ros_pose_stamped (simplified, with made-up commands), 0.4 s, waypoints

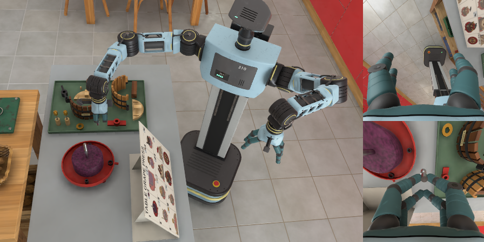R 501 -452 189, -1 1 -100, -88 -47 1, 6, tips 19 -10 131, 19 13 132, -19 6 130, -19 -5 130. L 489 228 412, 0 0 -100, 0 -100 0, 112, tips 19 66 131, 19 -66 131, -19 -66 131, -19 66 131. Base. Camera 1286 122 1453, -59 -16 -79, -39 91 11
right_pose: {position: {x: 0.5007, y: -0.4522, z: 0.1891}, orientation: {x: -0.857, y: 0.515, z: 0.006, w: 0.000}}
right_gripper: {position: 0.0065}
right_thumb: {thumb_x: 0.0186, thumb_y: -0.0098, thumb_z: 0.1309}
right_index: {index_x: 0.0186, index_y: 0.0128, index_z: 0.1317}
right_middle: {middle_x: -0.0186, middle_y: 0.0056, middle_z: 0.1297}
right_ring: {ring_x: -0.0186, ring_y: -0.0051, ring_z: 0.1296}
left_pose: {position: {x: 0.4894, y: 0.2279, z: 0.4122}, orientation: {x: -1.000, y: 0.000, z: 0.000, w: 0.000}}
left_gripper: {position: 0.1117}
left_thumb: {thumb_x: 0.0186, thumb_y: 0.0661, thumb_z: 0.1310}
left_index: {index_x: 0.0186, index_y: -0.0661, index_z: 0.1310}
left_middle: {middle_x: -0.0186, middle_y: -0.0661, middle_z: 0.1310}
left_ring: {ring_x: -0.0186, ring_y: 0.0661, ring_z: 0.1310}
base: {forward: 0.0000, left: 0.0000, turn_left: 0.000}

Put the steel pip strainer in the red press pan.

right_pose: {position: {x: 0.5730, y: -0.3629, z: 0.1653}, orientation: {x: -0.945, y: 0.326, z: 0.003, w: 0.002}}
right_gripper: {position: 0.0000}
right_thumb: {thumb_x: 0.0186, thumb_y: 0.0035, thumb_z: 0.1244}
right_index: {index_x: 0.0186, index_y: -0.0100, index_z: 0.1208}
right_middle: {middle_x: -0.0186, middle_y: -0.0109, middle_z: 0.1209}
right_ring: {ring_x: -0.0186, ring_y: 0.0103, ring_z: 0.1208}
left_pose: {position: {x: 0.4893, y: 0.2284, z: 0.4122}, orientation: {x: -1.000, y: 0.000, z: 0.000, w: -0.001}}
base: {forward: 0.0000, left: -0.0001, turn_left: 0.000}
